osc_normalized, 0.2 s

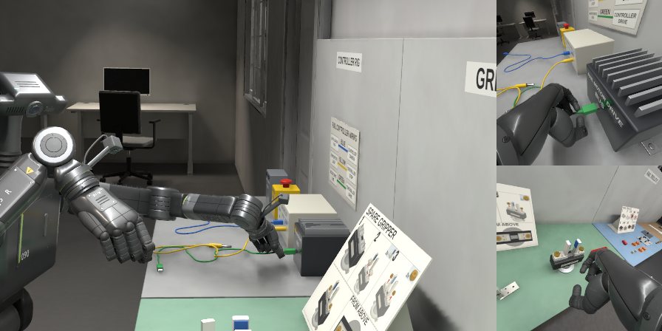R 449 -358 1124, 20 23 -95, 84 -54 5, 14, tips 17 26 106, 17 68 108, 6 43 75, -10 40 66, -21 39 60. L 603 464 898, 49 17 -85, 26 -97 -5, 4, tips 17 -33 106, 18 -59 108, 7 -44 74, -10 -40 66, -22 -39 59. Base. Camera 807 -1420 1484, -16 97 -17, 99 16 2

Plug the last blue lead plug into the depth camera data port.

[0.000, 0.000, 0.000, 0.000, 0.000, 0.000, 0.69, 0.000, 0.000, 0.000, 0.000, 0.000, 0.000, 0.000, 0.000, 0.000, 0.000, 0.000, 0.000, 0.000, 0.000, 0.000, 0.019, -0.001, 0.004, 0.000, 0.000, 0.000, 0.95, -0.005, -0.024, 0.001, -0.001, -0.025, 0.001, 0.000, 0.000, 0.000, 0.000, 0.000, 0.000, 0.000, 0.000, 0.000, 0.000, 0.000, 0.000]
